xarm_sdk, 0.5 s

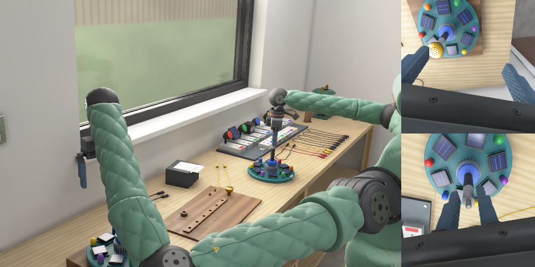R 822 -234 160, 0 0 -100, -72 69 0, 26. L 546 715 310, 0 0 -100, 0 100 0, 110. Base. Camera -465 1154 804, 76 -57 -31, -59 -81 4
right.set_servo_cartesian([822.4, -233.9, 160.4, 180.0, 0.2, -133.6])
right.set_gripper_position(197)
left.set_servo_cartesian([546.1, 714.7, 309.7, 180.0, -0.1, -179.9])
left.set_gripper_position(850)
base.move(0.0, 0.0, 0.0)

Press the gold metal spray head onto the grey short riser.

right.set_servo_cartesian([807.1, -175.0, 207.3, 180.0, 0.2, -133.6])
right.set_gripper_position(352)
left.set_servo_cartesian([545.5, 714.7, 309.7, 179.9, 0.0, -179.9])
